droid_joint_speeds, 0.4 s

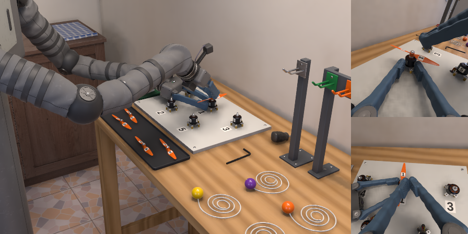R joints 61 5 -63 67 -148 60 -8, 713 137 908, 50 53 -68, 73 -69 0, 0. L joints 18 30 -28 89 -130 19 -25, 693 181 850, 85 -47 -22, -48 -88 0, 21. Camera 607 -1242 1520, -1 89 -45, 100 1 -1

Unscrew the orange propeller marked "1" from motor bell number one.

[0.00, 0.00, 0.00, -0.01, 0.00, 0.00, 0.00, 1.00, 0.00, 0.00, 0.00, 0.00, -0.01, 0.00, 0.00, 0.88]
